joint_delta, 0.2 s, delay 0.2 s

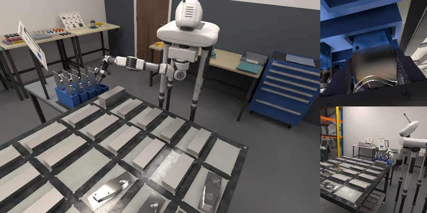R joints 66 101 115 60 111 89 68, 359 -700 67, 68 -19 -70, 26 97 -1, 68. Torso joints 676. Base. Camera 1493 233 820, -78 -23 -58, -32 95 6

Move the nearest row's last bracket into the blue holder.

R502492504502505496491490 B500500500
